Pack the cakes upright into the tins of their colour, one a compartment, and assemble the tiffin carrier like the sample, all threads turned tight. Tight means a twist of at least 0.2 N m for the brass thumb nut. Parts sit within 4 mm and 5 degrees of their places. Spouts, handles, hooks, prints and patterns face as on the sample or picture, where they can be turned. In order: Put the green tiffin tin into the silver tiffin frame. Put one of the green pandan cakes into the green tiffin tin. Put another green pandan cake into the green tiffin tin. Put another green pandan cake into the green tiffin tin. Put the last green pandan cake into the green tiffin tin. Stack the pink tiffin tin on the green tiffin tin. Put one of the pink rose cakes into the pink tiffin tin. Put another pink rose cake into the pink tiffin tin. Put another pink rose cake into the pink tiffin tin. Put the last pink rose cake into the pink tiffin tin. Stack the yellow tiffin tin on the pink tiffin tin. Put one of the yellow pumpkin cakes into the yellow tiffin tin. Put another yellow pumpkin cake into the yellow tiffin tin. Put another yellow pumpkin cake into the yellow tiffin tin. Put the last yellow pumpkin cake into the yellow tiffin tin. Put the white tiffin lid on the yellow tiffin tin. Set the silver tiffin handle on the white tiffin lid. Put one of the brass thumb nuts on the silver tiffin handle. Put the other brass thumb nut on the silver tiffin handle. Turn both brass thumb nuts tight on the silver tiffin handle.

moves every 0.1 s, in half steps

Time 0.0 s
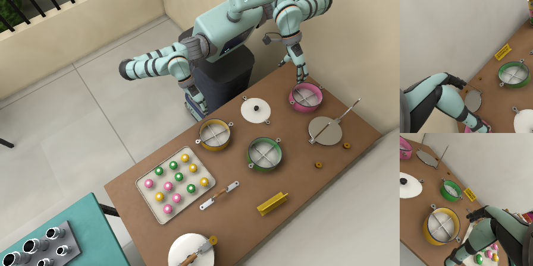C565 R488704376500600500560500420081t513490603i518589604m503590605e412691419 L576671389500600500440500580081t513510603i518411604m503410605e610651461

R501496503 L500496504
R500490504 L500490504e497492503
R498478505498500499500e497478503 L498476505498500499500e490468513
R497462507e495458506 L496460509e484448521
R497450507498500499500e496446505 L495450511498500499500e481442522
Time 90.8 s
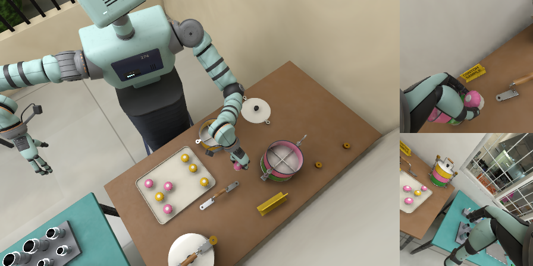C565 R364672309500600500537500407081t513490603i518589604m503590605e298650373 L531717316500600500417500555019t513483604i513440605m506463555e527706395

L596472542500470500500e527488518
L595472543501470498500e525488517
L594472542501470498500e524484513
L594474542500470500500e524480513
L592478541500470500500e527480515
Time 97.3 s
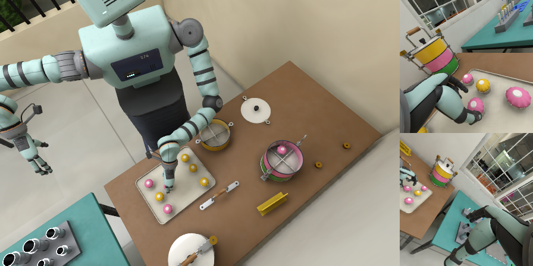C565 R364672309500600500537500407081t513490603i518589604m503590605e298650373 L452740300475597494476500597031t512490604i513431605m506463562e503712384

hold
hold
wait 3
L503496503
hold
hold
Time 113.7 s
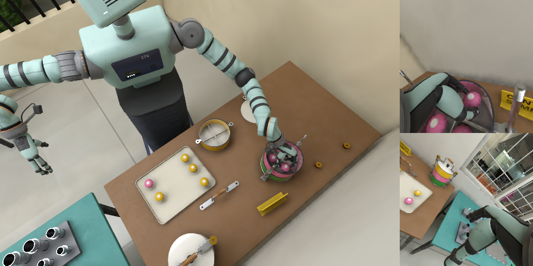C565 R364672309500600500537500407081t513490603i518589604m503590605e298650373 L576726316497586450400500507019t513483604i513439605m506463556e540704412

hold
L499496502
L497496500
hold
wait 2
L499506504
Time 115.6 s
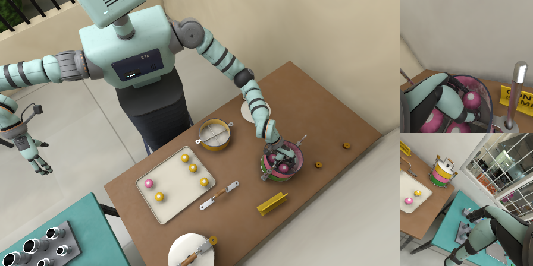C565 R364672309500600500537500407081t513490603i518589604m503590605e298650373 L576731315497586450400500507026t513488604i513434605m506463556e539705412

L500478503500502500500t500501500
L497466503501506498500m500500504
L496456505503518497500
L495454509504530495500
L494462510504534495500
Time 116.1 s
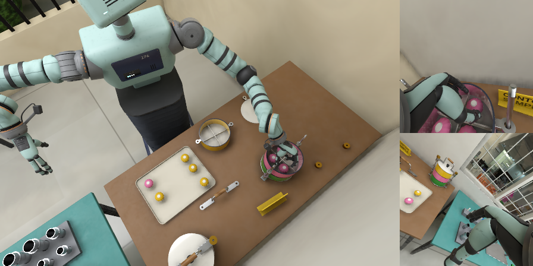C565 R364672309500600500537500407081t513490603i518589604m503590605e298650373 L575722316492588452402502520028t513489604i513433605m506463562e542702414

L495474509504534495500i499499500
L495484509504536495500
L495490509505536497500
L493492508504534498500
L493494508503534497500
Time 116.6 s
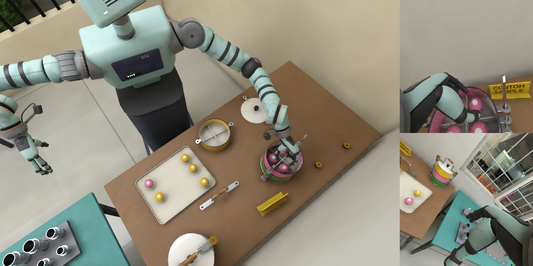C565 R364672309500600500537500407081t513490603i518589604m503590605e298650373 L573718318481590461414504552028t513489604i512432605m506463562e547697419

L494496510504536495500
L494496510504536495500
L493496508504536495500
L493496508504534495500
L491498508504534495500
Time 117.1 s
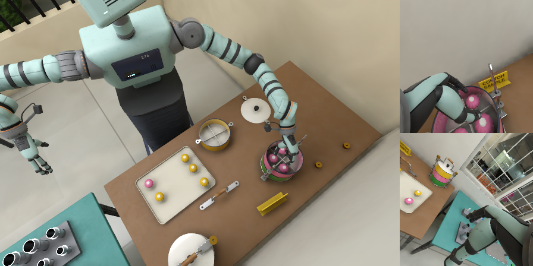C565 R364671309500600500537500407081t513490603i518589604m503590605e298650373 L571718321474592472437505577028t513489604i512432605m506463562e549693422

L492498509504536495500
L492496509504536495500
L493496508504536495500
L493496508505534494500
L491496508505534494500
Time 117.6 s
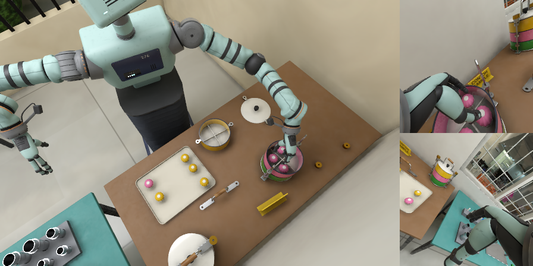C565 R364672309500600500537500407081t513490603i518589604m503590605e298650373 L569718323471595486467504594028t513489604i512432605m506463562e550691419

L491496508504536495500
L492500509504536495500
L491504508504534495500
L491510508504532495500
L495518506503524497500
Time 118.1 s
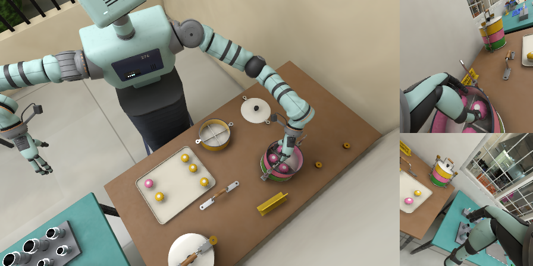C565 R364672309500600500537500407081t513490603i518589604m503590605e298650373 L566720325473596499500501600028t513489604i512432605m506463562e549689414

L496522505503514497500
L497512503501506498500
hold
L500498503
hold
hold
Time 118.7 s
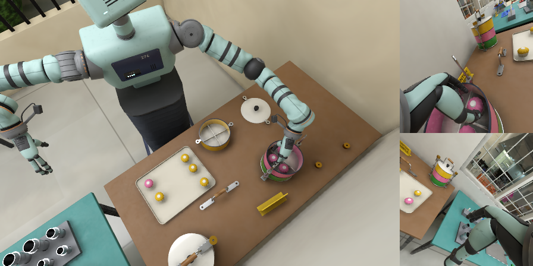C565 R364672309500600500537500407081t513490603i518589604m503590605e298650373 L566723326474597502507500600028t513489604i512432605m506463562e548690412

L499498502
L499510502
L499522502
L500526500
L499524502t500497500i500503500
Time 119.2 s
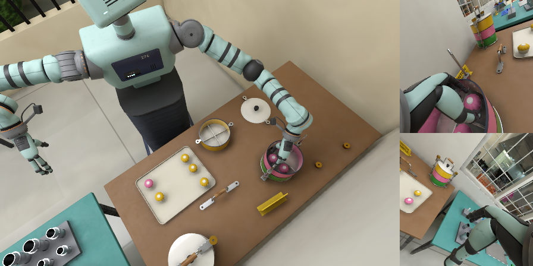C565 R364672309500600500537500407081t513490603i518589604m503590605e298650373 L566729325474596502507500600028t513489604i512432605m506463562e547692412

L500514503t500495500i500505500
L500504503i500505500
Lt500496500i500505500
L499496502t500500501i501501500
Lt500496499i501505499m500500499
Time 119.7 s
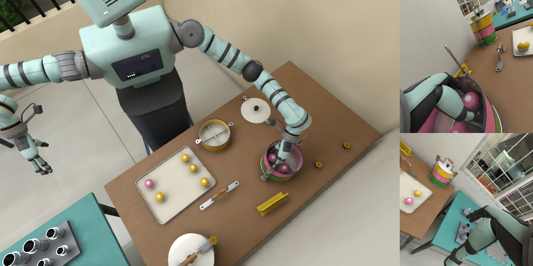C565 R364672309500600500537500407081t513490603i518589604m503590605e298650373 L566730325474597502507500600023t513486605i513437605m506463562e547693411

Lt500495499m500500497
L500496503t500494499i500506499
Lm500500497
Lm500500497
L499494502
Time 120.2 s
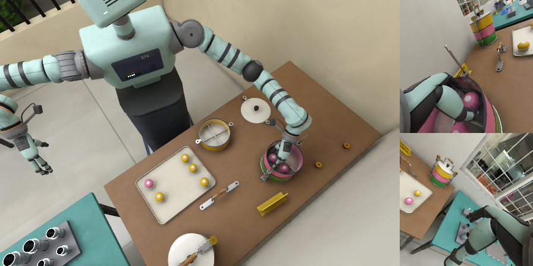C565 R364672309500600500537500407081t513490603i518589604m503590605e298650373 L566730325474597502507500600021t513484604i512438605m506463558e547693411

L502492501i501504500m500500498
hold
L503498503
L502502501t501494499i500505499m500500499
L500502500t501496500i500504500
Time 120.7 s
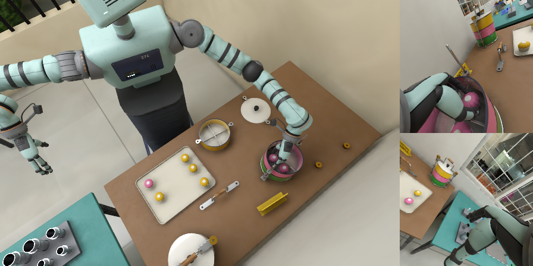C565 R364672309500600500537500407081t513490603i518589604m503590605e298650373 L567730325474597502507500600020t513483604i513439605m506463556e547693411

Lt500499500i500501500
L500496503t499501500i500499500m500500501
Lt499502500i500498500
Lt500502500i500498500
Lt500503500i500497500
Lt500504500i500497500
Lt500503500i500497500m500500502
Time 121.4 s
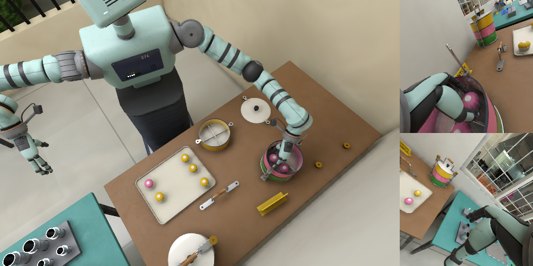C565 R364672309500600500537500407081t513490603i518589604m503590605e298650373 L567730325474597502507500600026t512488604i513434605m506463557e547693411

Lm500500504
L499494502m500500504
L499480502i500499500m500500503
L497460503
L492432503500502500500m500500501
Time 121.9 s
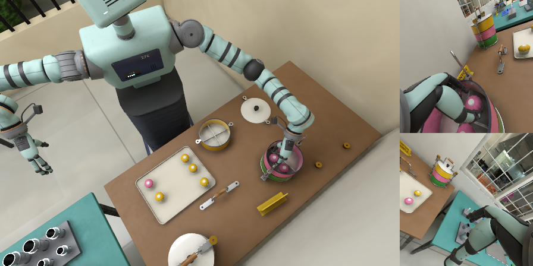C565 R364672309500600500537500407081t513490603i518589604m503590605e298650373 L566724325474597502507500600028t512489604i513433605m506463561e548691411

L482414503498504499500t500502500i500498500
L450432509498508496500
L416464514498514490500
L399492515498518490500
L393508516497518492500
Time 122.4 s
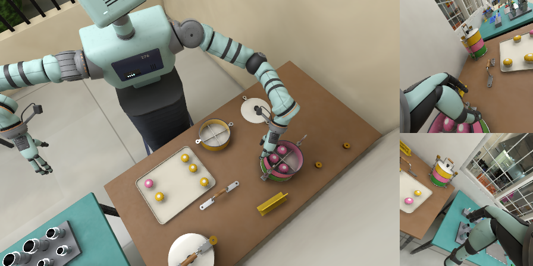C565 R364672309500600500537500407081t513490603i518589604m503590605e298650373 L547713328482598503518501598030t512490604i513431605m506463562e551689418

L392516514497518492500
L393518516497520492500
L393518516497520492500
L392516514497518492500
L392516514497518492500e482526484
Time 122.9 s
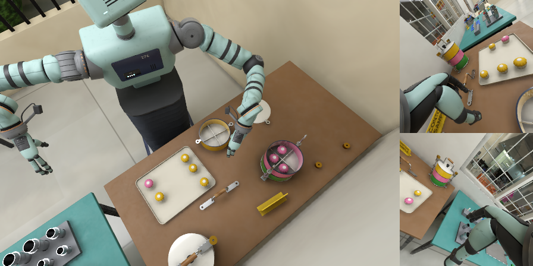C565 R364672309500600500537500407081t513490603i518589604m503590605e298650373 L518718331492600501535501594030t512490604i513431605m506463562e548695420

L393516513497518492500e477530477
L394516509497518492500e475528468
L394516503495520490500e469528457
L395516493495520490500e461528447
L395516483495518490500e453526441
